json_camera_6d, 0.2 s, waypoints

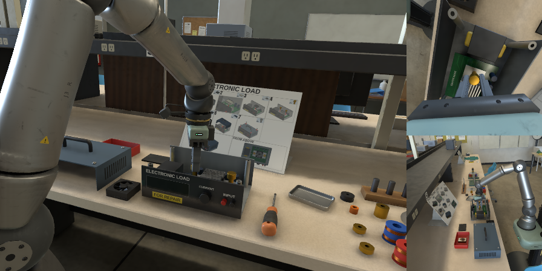R -22 82 744, -6 95 30, -10 -30 95, 24. Base. Camera 388, 6 -95 -30
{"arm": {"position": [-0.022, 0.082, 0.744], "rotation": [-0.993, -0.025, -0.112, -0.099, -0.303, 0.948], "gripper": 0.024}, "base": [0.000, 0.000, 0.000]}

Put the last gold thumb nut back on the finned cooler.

{"arm": {"position": [-0.022, 0.082, 0.744], "rotation": [-0.648, -0.267, 0.713, 0.759, -0.153, 0.633], "gripper": 0.000}, "base": [0.001, 0.000, 0.000]}
